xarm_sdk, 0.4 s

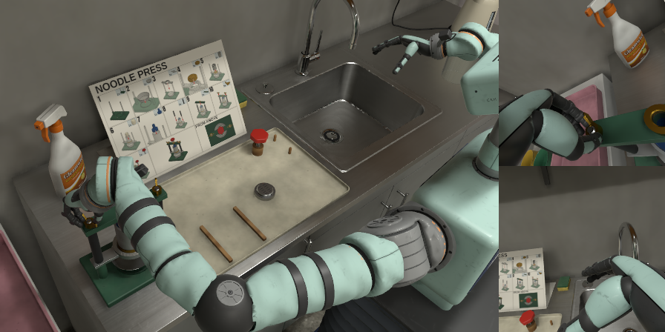R 395 -273 344, 34 73 -60, 92 -40 3, 81, tips 13 -10 103, 18 89 104, 3 90 105. L 512 549 227, -2 0 -100, -89 -45 1, 13, tips 20 -27 103, 17 -55 105, 3 -51 103. Base. Camera -88 760 996, 47 -53 -71, -69 -72 8
right.set_servo_cartesian([395.2, -272.7, 344.2, 177.3, -53.2, 68.6])
right.set_gripper_position(850)
right.move_thumb(12.6, -10.3, 103.3)
right.move_index(17.8, 89.0, 104.3)
right.move_middle(3.4, 89.6, 105.3)
left.set_servo_cartesian([512.1, 549.0, 226.8, 179.2, 0.5, -63.1])
left.set_gripper_position(142)
left.move_thumb(20.3, -27.2, 103.3)
left.move_index(16.7, -55.0, 105.1)
left.move_middle(3.3, -51.4, 103.4)
base.move(0.0, 0.0, 0.0)

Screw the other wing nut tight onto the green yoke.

right.set_servo_cartesian([396.7, -271.9, 343.8, 177.4, -53.2, 68.4])
left.set_servo_cartesian([517.4, 550.8, 226.8, 179.8, -0.1, -108.7])
left.set_gripper_position(109)
left.move_thumb(12.3, -27.9, 103.2)
left.move_index(17.6, -51.2, 104.7)
left.move_middle(3.3, -53.7, 104.7)
base.move(0.1, 0.0, 0.0)
